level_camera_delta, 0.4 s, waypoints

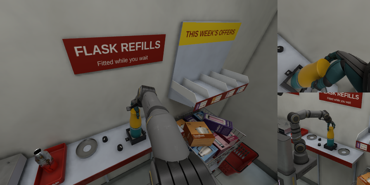R -19 433 460, 0 100 -2, -36 1 93, 64, tips 12 0 104, 18 77 105, 3 77 105. Base. Camera 652, 0 54 84, 100 0 0

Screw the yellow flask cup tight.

R500500501502378500500t500500500i500500500m500500500
